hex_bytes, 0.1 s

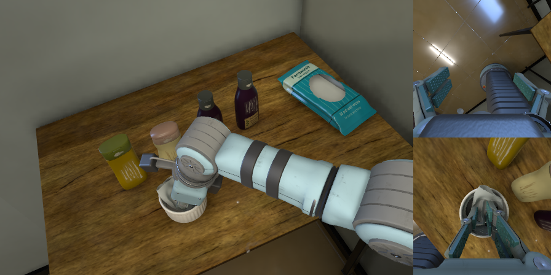R -124 576 313, -31 93 19, 22 -12 97, 18. L -333 354 -169, 0 100 0, 39 0 92, 120. Camera 614, -11 78 61, 99 14 0

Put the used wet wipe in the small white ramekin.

8087FE7B7800800800C8B800800800800800800000
